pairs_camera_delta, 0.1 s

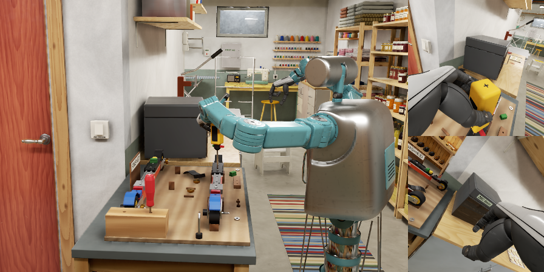R 362 -173 2146, -18 95 26, -93 -25 26, 21, tips 15 22 125, 15 72 126, 6 44 74. L 47 -30 1758, 50 52 69, 75 14 -64, 37, tips 18 -16 125, 24 -70 125, 6 -67 125. Base. Camera 1495, 1 -98 -21

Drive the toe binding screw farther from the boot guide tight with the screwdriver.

R: position x=-1 y=+0 z=+0 grip=+1 thumb thumb_x=+0 thumb_y=+0 thumb_z=+0 index index_x=+0 index_y=+0 index_z=+0 middle middle_x=+0 middle_y=+0 middle_z=+0 | L: position x=+1 y=+0 z=+0 rotation rx=-0.6 ry=+1.1 rz=+0.0 grip=-15 thumb thumb_x=-8 thumb_y=-22 thumb_z=-5 index index_x=-1 index_y=+9 index_z=-2 middle middle_x=+0 middle_y=+5 middle_z=-1 | base forward=+0 left=+0 turn_left=+0.0
